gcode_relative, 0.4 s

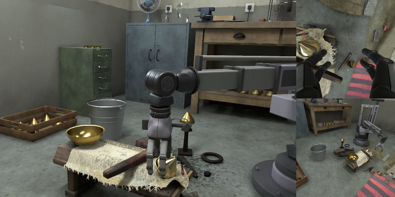R 807 146 317, -4 -2 -100, 49 87 -4, 89, tips 18 -55 147, 18 49 147, -18 49 147, -18 -49 147. Camera 1055 792 662, -29 -93 -21, -96 29 3

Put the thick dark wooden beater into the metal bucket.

G91 G1 X15.8 Y-30.4 Z0.4 A-2.5 B0.5 C-22.7 S66.4
M100 (thumb) 0.0 11.0 0.1
M100 (index) 0.0 -5.8 0.0
M100 (middle) 0.0 -5.8 0.0
M100 (ring) 0.0 5.8 0.0
